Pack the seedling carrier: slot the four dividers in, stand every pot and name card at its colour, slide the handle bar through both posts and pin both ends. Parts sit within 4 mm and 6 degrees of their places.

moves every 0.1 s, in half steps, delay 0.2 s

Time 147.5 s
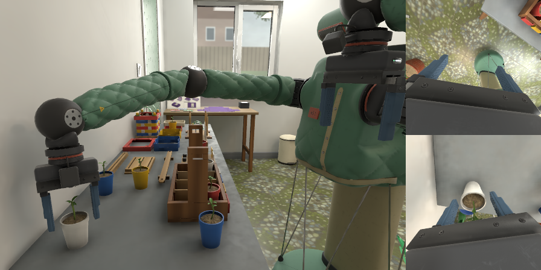C514 R432577363509598485584500555073e489504481 L565525356500600500469500595110e664508290

hold
hold
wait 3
R503466506500494500500
R506434508500484500500
R514410520499474501500e506466494
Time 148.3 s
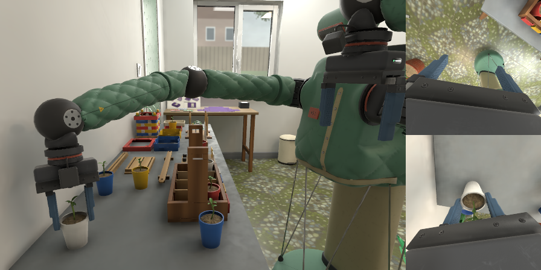C514 R432577363510598486584500555053e489505481 L565525356500600500469500595110e664508290

R524408535500464500500e503458514
R537422559500460500500
R551446579500460500500
R560470596500462500500
R564484600500462497500
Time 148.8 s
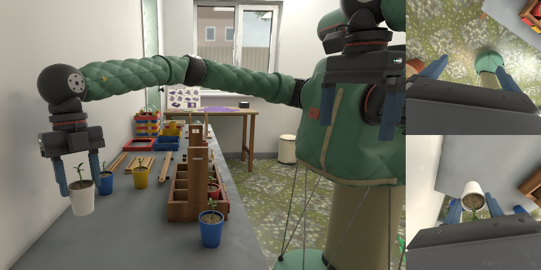C514 R436559369512599488568500573053e488492489 L565525356500600500469500595110e664508290

R567488603500462497500
R568490601501464499500e485488592
R568488604500464500500e489486591
R567488603500464500500e492492588
R567490603501462499500e495496585
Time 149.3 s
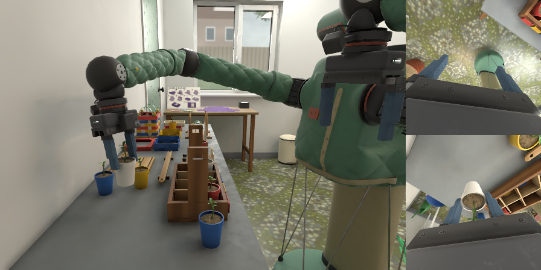C514 R452555394516599493540500592053e481484519 L565525356500600500469500595110e664508290

R567488603501462499500e498496582
R568488604500462497500e500500585
R567490603500464497500e503502585
R564492600501462499500e506502576
R561498597501462499500
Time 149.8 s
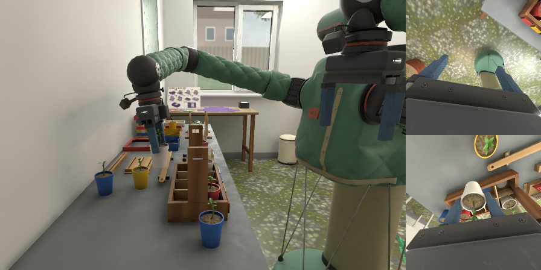C514 R469552420517599498508500600053e481480545 L565525356500600500469500595110e664508290

R553516583501462499500
R543536568501464499500
R526546539500474500500
R511544517500486500500e493526499
R504526504e494512486
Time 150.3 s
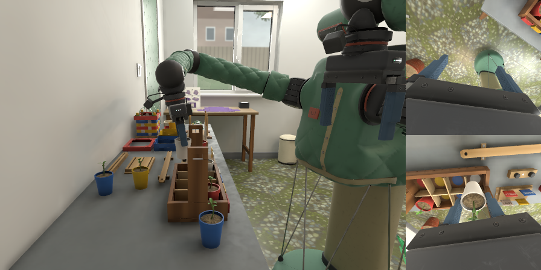C514 R483555441517599504475500597053e483482564 L565524356500600500469500595110e665508290

R503508503e496508490
hold
hold
R500516503
R500536500
